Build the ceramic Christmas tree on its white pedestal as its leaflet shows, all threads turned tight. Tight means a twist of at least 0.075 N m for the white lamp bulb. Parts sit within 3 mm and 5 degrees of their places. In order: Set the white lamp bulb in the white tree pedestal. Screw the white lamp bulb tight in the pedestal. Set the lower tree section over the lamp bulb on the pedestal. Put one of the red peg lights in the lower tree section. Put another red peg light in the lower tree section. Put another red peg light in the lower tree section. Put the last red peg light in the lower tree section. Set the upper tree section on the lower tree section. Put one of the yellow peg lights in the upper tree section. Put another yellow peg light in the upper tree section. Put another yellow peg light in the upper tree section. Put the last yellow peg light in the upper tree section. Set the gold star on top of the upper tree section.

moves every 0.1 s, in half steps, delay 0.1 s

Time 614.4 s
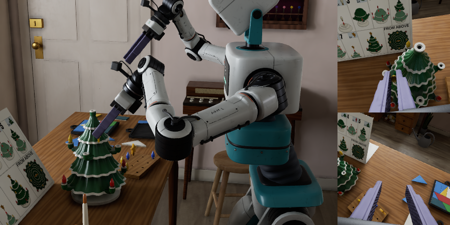C516 R459574666437577489482500598052e529571724 L442614572438578511516499599012e500588496

L460526479
L474524486
L486520493
L493520497
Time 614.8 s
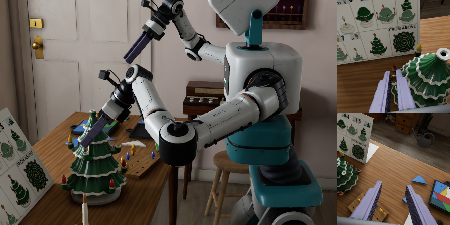C516 R459574666437577489482500598052e529571724 L435620568438578511516499599012e503590494

L500522500
L500518500
L500510500
hold
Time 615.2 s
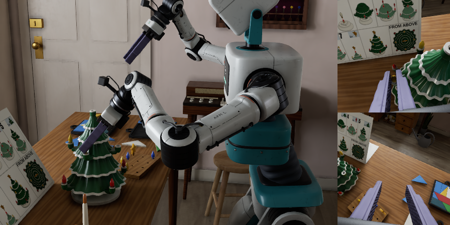C516 R459574666437577489482500598052e529571724 L434624567438577511516499599012e504592493

hold
hold
L500500500500500500510
L500500500500500500507
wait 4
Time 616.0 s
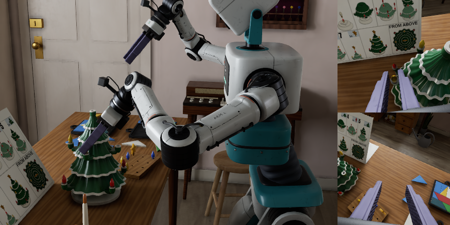C516 R459574666437577489482500598052e529571724 L434624567438577511516499599020e504592493

hold
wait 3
R501516490500496500500 L501484502
R501536480500492500497 L501468502
R502560470500488500500 L500460500
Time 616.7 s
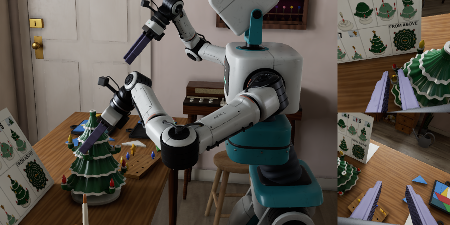C516 R459577665437577487480500598052e530573725 L434621568438577511516499599019e503591494

R504576462500484500500 L499460496
R504586455500482500500 L502468482
R504590455499480498488 L506476465
R504590452499480498500 L509480444
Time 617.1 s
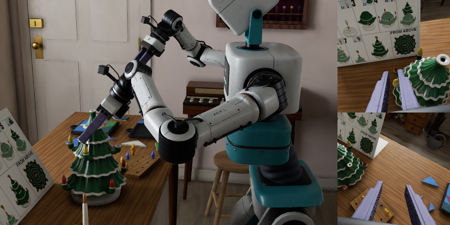C516 R460591657439577481470500596049e532579726 L435614566438577511516499599019e503588493

R504590452500480500495 L511480426
R504590452500480500500 L511484421e553480442
R505590453500482500495 L511488429
R505590453500482500500 L508490447
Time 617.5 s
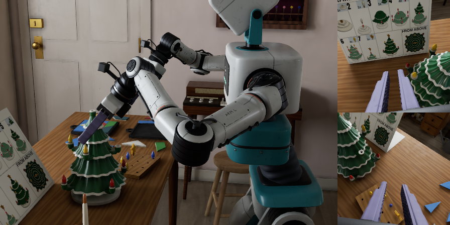C516 R461611647443577472456500590031e534588726 L437610551438577511516499599019e512585482

R505590453500480500500 L505494463
R504592455499480498500 L501498483
R504590455499480498500e499536484 L499500496
R505586456500482500500e496532483
